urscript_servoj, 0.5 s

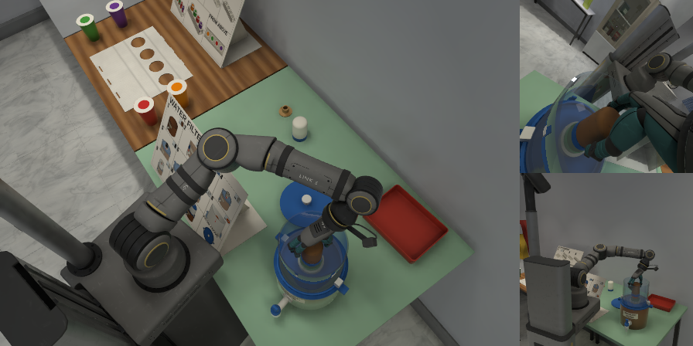R joints 0 68 -80 79 40 112 134, 313 -277 248, -2 0 -100, -83 55 1, 60, tips 12 3 104, 17 76 105, 4 75 105. Torso joints 591. Base. Camera 26 -453 1199, 33 37 -87, 65 -75 -7
servoj([-0.0080, 1.1837, -1.4003, 1.3794, 0.6909, 1.9625, 2.3349])
rq_move(64)
set_thumb([0.012, 0.003, 0.104])
set_index([0.017, 0.076, 0.105])
set_middle([0.004, 0.075, 0.105])
set_torso([0.591])
set_base([0.000, 0.000, 0.0000])

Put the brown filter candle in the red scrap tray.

servoj([0.1171, 1.0763, -1.2653, 1.3413, 0.7435, 2.0134, 2.6848])
rq_move(66)
set_thumb([0.012, 0.005, 0.104])
set_index([0.017, 0.075, 0.105])
set_middle([0.004, 0.074, 0.105])
